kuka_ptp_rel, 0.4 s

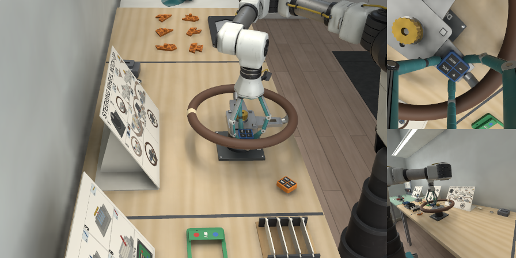R joints 93 52 -94 117 -90 87 145, 408 -151 117, 0 0 -100, -18 98 0, 46, tips 0 -28 199, 27 16 199, -26 15 199. Torso joints 382. Base. Camera 674 1003 957, -8 -81 -58, -100 8 2

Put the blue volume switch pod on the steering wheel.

GRIP(53.3)
SET_thumb({thumb_x 0.0, thumb_y -14.0, thumb_z 2.0})
SET_index({index_x 19.9, index_y 9.0, index_z 4.9})
SET_middle({middle_x -20.3, middle_y 9.1, middle_z 4.6})
